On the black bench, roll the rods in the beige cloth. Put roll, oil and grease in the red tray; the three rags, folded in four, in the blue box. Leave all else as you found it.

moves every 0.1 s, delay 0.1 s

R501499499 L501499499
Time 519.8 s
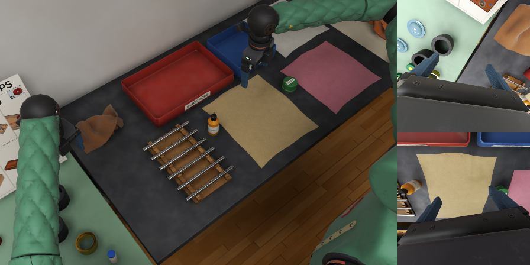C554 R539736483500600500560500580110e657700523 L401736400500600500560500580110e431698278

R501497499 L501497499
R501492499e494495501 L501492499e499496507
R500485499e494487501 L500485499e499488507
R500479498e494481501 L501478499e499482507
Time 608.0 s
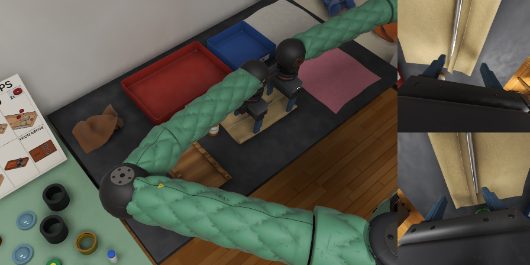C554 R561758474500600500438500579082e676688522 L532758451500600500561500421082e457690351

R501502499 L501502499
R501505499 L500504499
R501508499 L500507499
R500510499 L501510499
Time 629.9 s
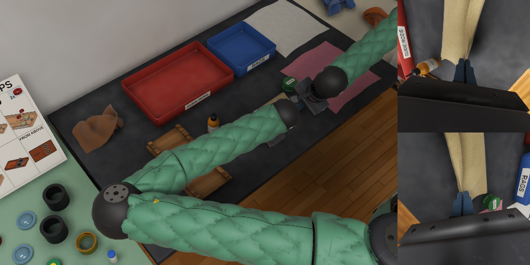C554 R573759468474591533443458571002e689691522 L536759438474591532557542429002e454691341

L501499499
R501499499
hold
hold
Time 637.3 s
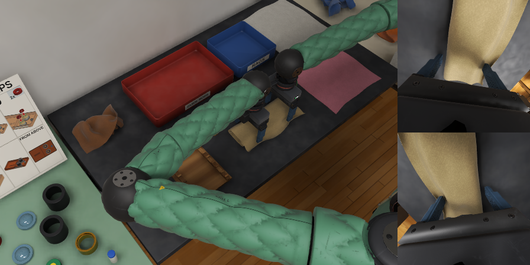C554 R562767472500600500437500578094e676693522 L534767450500600500563500422094e457694352

R500499499501500500460 L501498499500500500490
R500499499500500500490 L501499499500500500490
R500499499500500500490 L501499500500500500490
R500499499500500500490 L501499500500500500490
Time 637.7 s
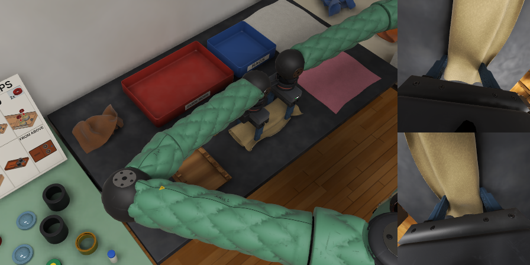C554 R562767472500600500437500578072e676693522 L534766450500600500563500422073e457694352

hold
hold
R500499499
hold
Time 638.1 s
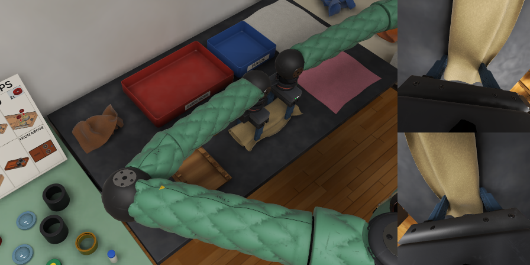C554 R562767472500600500437500578072e676693522 L534766450500600500563500422072e457694352

hold
hold
hold
hold
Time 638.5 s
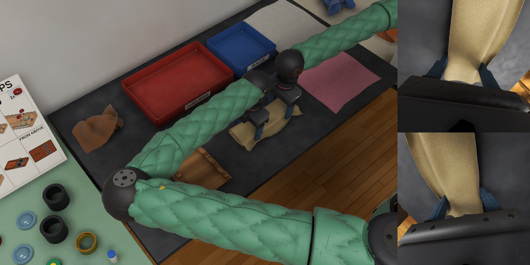C554 R562767472500600500437500578072e676693522 L534766450500600500563500422072e457694352

hold
hold
hold
hold
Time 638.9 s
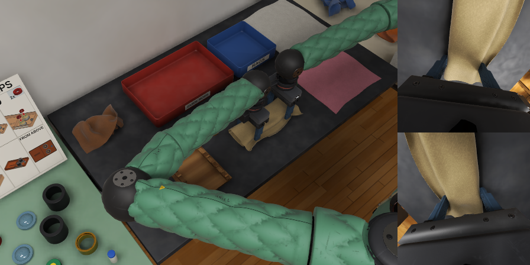C554 R562767472500600500437500578072e676693522 L534766450500600500563500422072e457694352

hold
hold
hold
hold
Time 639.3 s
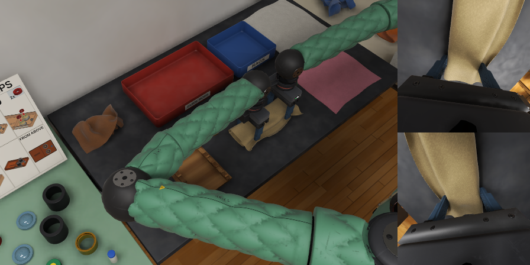C554 R562767472500600500437500578072e676693522 L534767450500600500563500422072e457694352

hold
hold
hold
R500498499 L501498499
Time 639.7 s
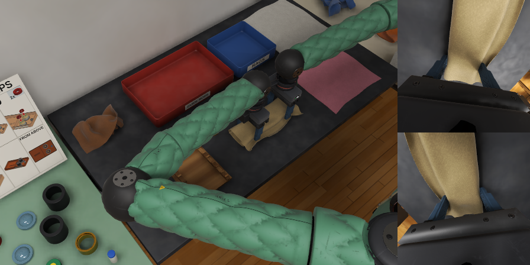C554 R562767472500600500437500578072e676693522 L534767450500600500563500422072e457694352

R500497499 L501497499
R500496499 L501496499
R500496499 L501496499
R500496499 L501496499
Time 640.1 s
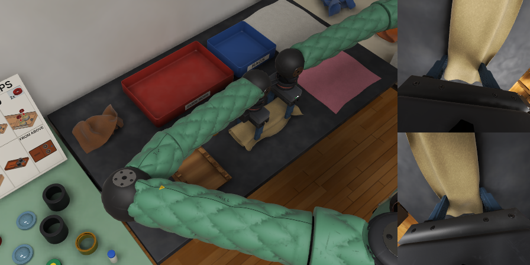C554 R562766472500600500437500578071e676693522 L535766450500600500563500422071e457693352

R501496499500500500490 L500496499500500500490
R501496499500500500490 L500496500500500500490
R501495499500500500490 L501495499500500500490
R500495499500500500490 L501497499500500500490
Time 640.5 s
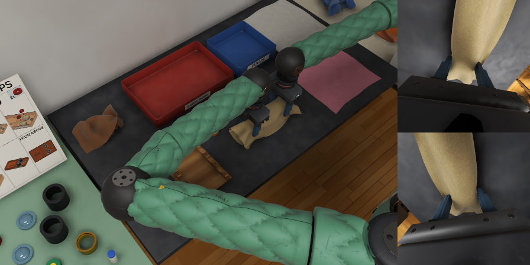C554 R562764472500600500437500578055e676692522 L534764450500600500563500422054e457693352

R500496499500500500490 L500496499501500500490
R500496500500500500490e496497500 L500496499501500500490
R501496500500500500490 L501496499500500500490
R501496499501500500490 L501496499500500500490
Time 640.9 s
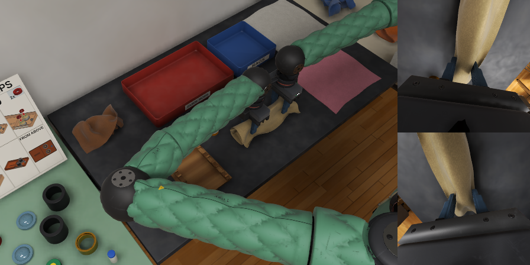C554 R562763472500600500437500578033e676691522 L534763450500600500563500422033e457692351

R501497499500500500490 L501497499500500500490
R500497499500500500490 L501498499500500500490
R500498499500500500490 L500499499500500500490
R501501499500500500490 L500502499500500500491
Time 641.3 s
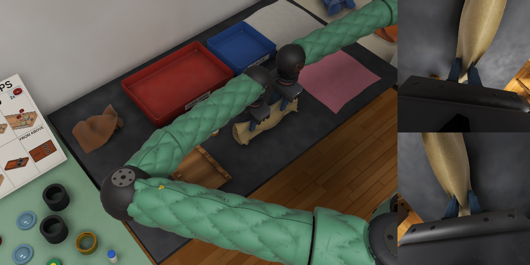C554 R562761472500600500437500578018e676690522 L535761450500600500563500422016e457692351

R501503499500500500491 L500502499500500500492
R501503498500500500493 L501502499500500500495
R501503498500500499495 L501502499500500500495
hold
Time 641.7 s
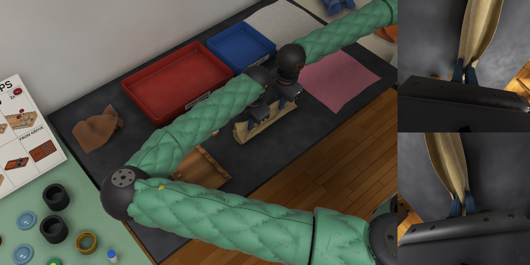C554 R561761472500600501437499578008e676690522 L534761450500600501563501422005e457692351

hold
hold
hold
L501502498499500500490
hold
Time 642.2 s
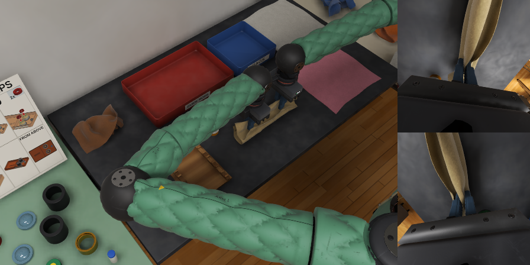C554 R561761472500600500437500578008e675690522 L534761450500600501563501422004e457692351

hold
hold
hold
hold
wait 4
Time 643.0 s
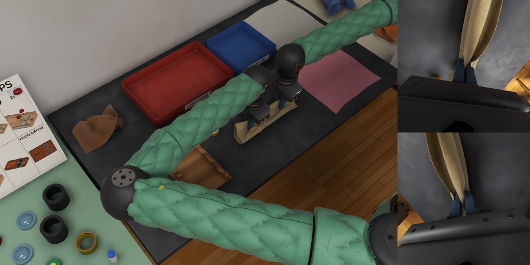C554 R561761472500600500437500578008e675690522 L534761450500600500563500422004e457692351

hold
hold
hold
hold
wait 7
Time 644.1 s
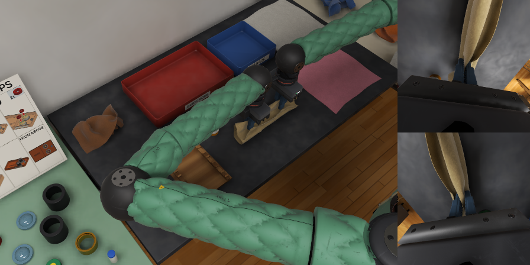C554 R561761472500600500437500578008e675690522 L534761450500600500563500422004e457692351

hold
hold
hold
hold
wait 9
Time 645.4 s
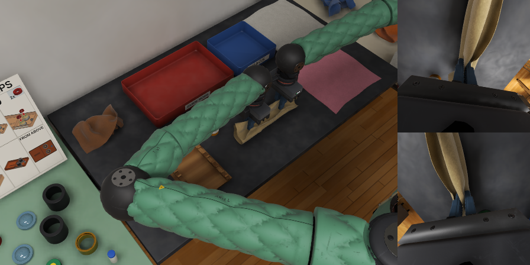C554 R561761472500600500437500578008e675690522 L534761450500600500563500422004e457692351

hold
hold
hold
hold
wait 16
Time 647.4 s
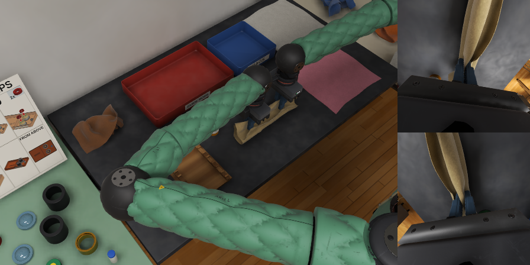C554 R561761472500600500437500578008e675690522 L534761450500600500563500422004e457692351

hold
hold
hold
hold
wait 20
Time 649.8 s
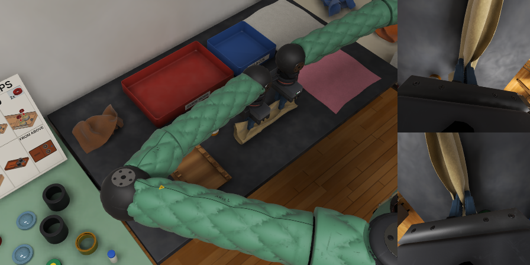C554 R561761472500600500437500578008e675690522 L534761450500600500563500422004e457692351

hold
hold
hold
hold
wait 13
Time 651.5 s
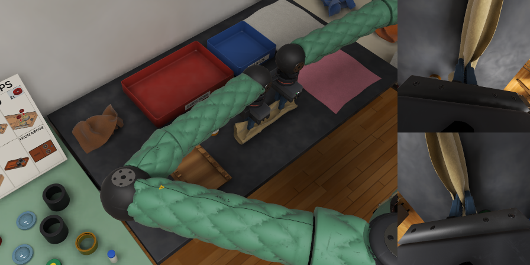C554 R561761472500600500437500578008e675690522 L534761450500600500563500422004e457692351

R501502499 L501501499
R501501499 L501500499
R501500499 L501499499
R501498499 L501498498
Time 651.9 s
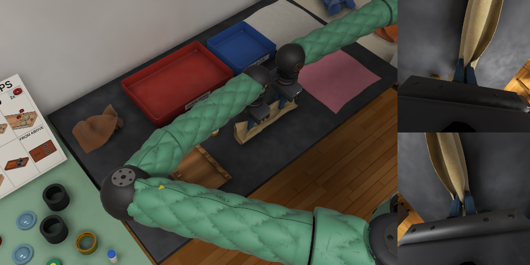C554 R561761472500600500437500578008e675690522 L534761450500600500563500422004e457691351

R502497499 L501497498
R501497498 L501496499e500497502
R501496498 L501495499
hold
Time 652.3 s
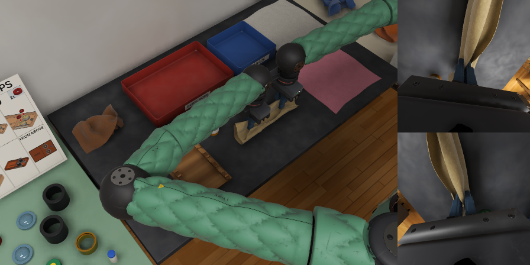C554 R561760472500600500437500578008e676689522 L534760450500600500563500422003e457691351

R501498499 L501496499
hold
R500498500
hold
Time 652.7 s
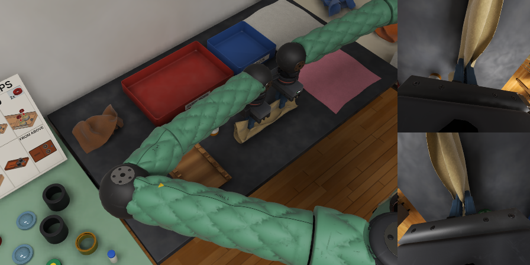C554 R562760472500600500437500578007e676689522 L535760450500600500563500422003e457690352

hold
hold
hold
hold
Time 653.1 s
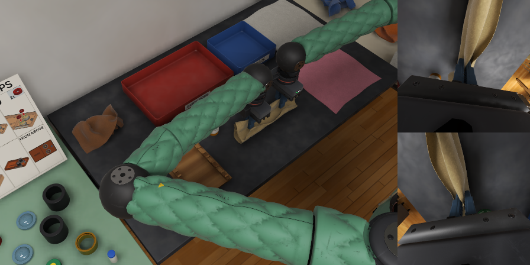C554 R562760472500600500437500578007e676689522 L535760450500600500563500422003e457690352

hold
hold
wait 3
R501498499 L501497499
R501496499 L501496499
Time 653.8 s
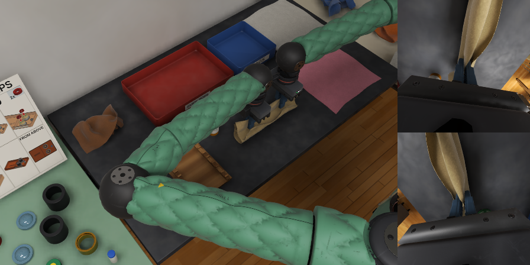C554 R562760472500600500437500578007e676689522 L535760450500600500563500422003e457690352

R500495499 L500495499
R500494499 L500494499
R501494499 L501493499
R501494499 L501492499
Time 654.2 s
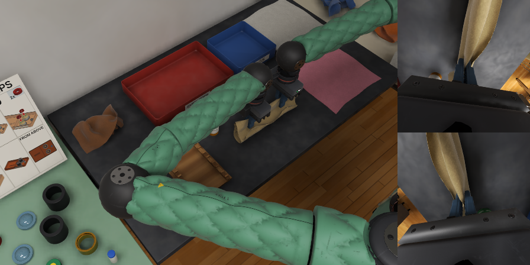C554 R562758472500600500437500578007e676688522 L534759450500600500563500422003e457689351

R500493499 L500492500
R500493499 L500493500
R500493499 L501493499
R501493499 L501491499
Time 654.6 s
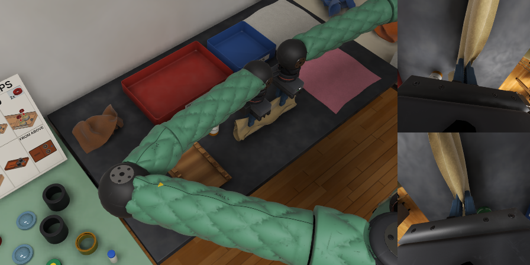C554 R562757472500600500437500578007e676687522 L534757450500600500563500422003e457688351

R501493499 L501490499
R500492499 L501492499
R500492499 L500494499
L500495499
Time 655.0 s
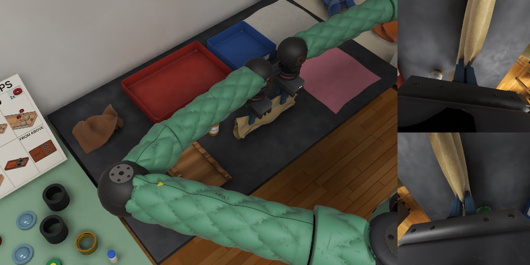C554 R562754472500600500437500578008e676687522 L535754450500600500563500422003e457687351

R501496499
L501496499
hold
hold
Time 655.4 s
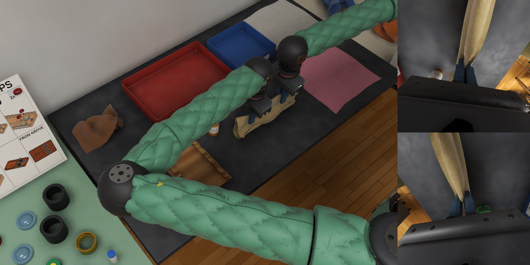C554 R562754472500600500437500578007e676686523 L535753450500600500563500422003e457687351

hold
hold
hold
R500496499 L500496499
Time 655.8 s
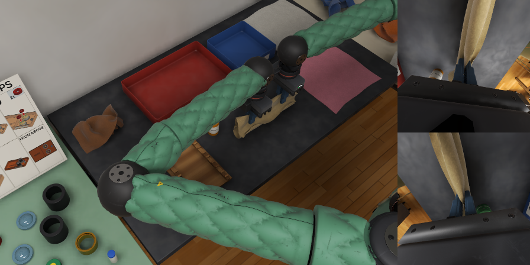C554 R562754472500600500437500578007e676686523 L535753450500600500563500422003e457687351

R500495499 L500495499
R500493499 L500493500
R500491500 L500490501
R500488501 L500488501
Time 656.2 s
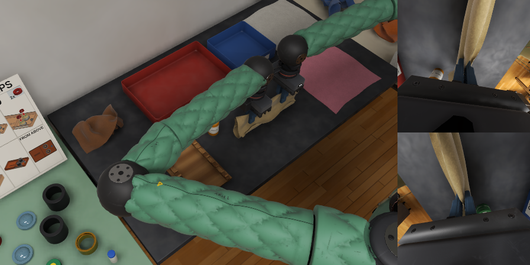C554 R561753472500600500437500578007e676686523 L534752450500600500563500422003e457686351

R500487501 L500488501
R500487501 L500488501
R500488501 L500487501
R500489500 L500488500
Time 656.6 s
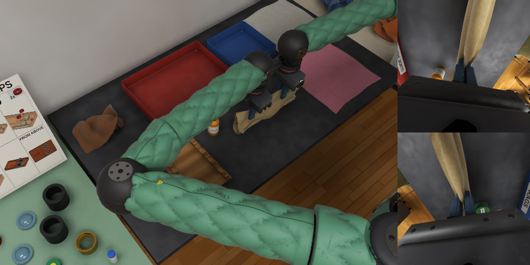C554 R561748473500600500437500578007e676684523 L534748451500600500563500422003e457684352

R500489500 L500490500
R500491500 L500492500
R500494500 L501494500
hold
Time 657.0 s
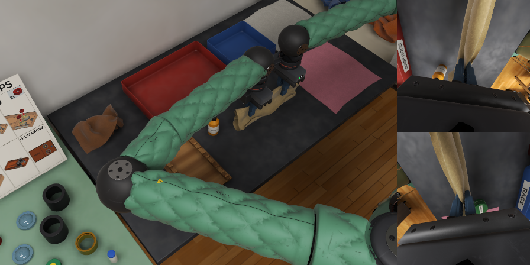C554 R561745473500600500437500578007e677682523 L534745451500600500563500422003e457683352

hold
L500497499
hold
hold
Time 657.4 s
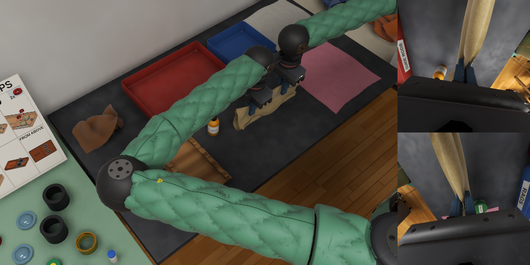C554 R561745474500600500437500578007e676682523 L534745451500600500563500422003e457683352

hold
R500496500 L500496500
R499495501 L500495501
R498493503 L499493503
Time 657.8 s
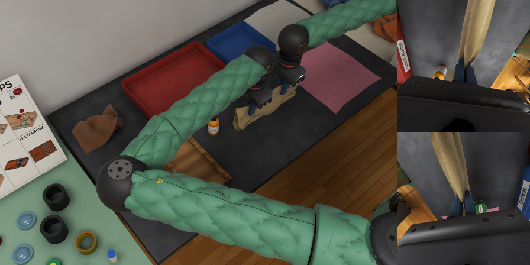C554 R561745474500600500437500578007e676682523 L534745452500600500563500422003e457683352

R497491505e497497500 L497491505e501496505
R496489508e496496500 L496488508
R495487510e496497500 L495487510
R493487512e495497500 L493487512e501499506
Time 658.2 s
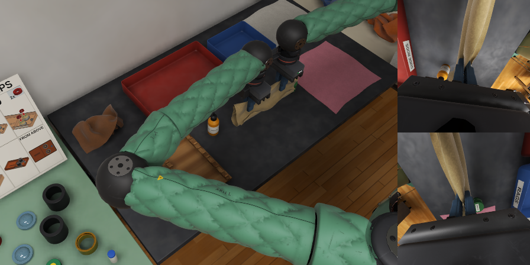C554 R559741477500600500437500578007e676680523 L532741455500600500563500422003e457680354

R491487513e493496500 L491487513e502499507
R487489517e491499500 L487489517e504500511
R484490520e489499499 L484490521e504497513
R484495521e486502499 L483495521
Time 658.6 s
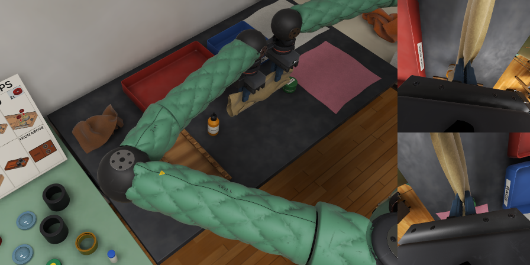C554 R555737483500600500437500578007e675678523 L528737461500600500563500422003e458678356

R483495521e485502499 L483495521
R482496521e484502499 L482495521
R481496521e483502499 L481495521
R480496519e481502498 L480496519
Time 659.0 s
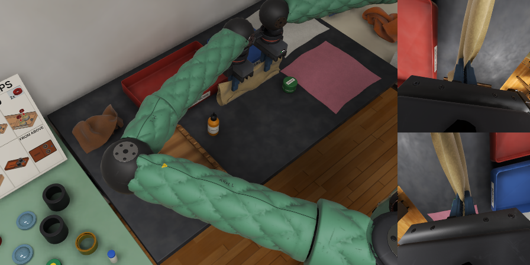C554 R547737493500600500437500578006e670677522 L520737471500600499563500422003e459677360

R478495518e478503498 L479496518
R477496515e475503497 L476496515
R475496511e472503496 L475496512
R473496508e470503495 L473496508
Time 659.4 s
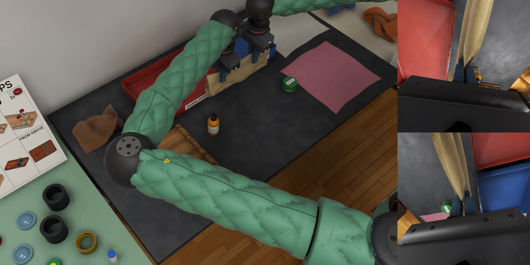C554 R538736502500600500437500578006e662677522 L510736480500600500563500422003e461677363

R472497506e468504494 L472496505
R471497505e467504493 L471496504
R471497504e466504492 L471497504
R472497503e467504491 L472497504
